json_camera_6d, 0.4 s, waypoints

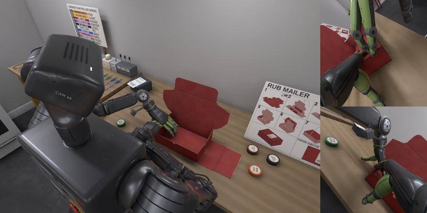R -45 149 954, 12 59 80, 25 -80 55, 96, tips 15 -12 123, 21 106 124, 3 107 125, -12 107 122, -28 104 102. L 5 133 1077, 10 74 66, -82 -32 48, 96, tips 15 36 106, 21 -130 107, 4 -130 108, -12 -131 105, -31 -125 83. Base. Camera 797, -6 -77 -64
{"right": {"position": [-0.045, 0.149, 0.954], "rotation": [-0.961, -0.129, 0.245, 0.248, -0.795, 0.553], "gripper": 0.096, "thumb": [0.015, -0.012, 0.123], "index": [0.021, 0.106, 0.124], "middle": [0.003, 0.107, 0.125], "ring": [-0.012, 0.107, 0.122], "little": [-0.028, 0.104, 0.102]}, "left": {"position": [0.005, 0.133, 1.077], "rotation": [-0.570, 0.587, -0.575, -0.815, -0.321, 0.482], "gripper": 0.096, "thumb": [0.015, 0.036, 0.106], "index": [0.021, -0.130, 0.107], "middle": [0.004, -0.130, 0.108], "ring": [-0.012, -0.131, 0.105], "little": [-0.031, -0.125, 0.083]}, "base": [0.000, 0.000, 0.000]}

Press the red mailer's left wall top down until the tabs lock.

{"right": {"position": [-0.044, 0.164, 0.960], "rotation": [-0.961, -0.128, 0.244, 0.255, -0.751, 0.610], "gripper": 0.089, "thumb": [0.015, -0.012, 0.123], "index": [0.022, 0.106, 0.124], "middle": [0.005, 0.089, 0.129], "ring": [-0.012, 0.108, 0.121], "little": [-0.028, 0.104, 0.102]}, "left": {"position": [0.005, 0.145, 1.087], "rotation": [-0.572, 0.586, -0.574, -0.813, -0.317, 0.488], "gripper": 0.096, "thumb": [0.015, 0.037, 0.106], "index": [0.021, -0.130, 0.107], "middle": [0.004, -0.130, 0.108], "ring": [-0.012, -0.131, 0.105], "little": [-0.030, -0.125, 0.083]}, "base": [0.000, 0.000, 0.000]}
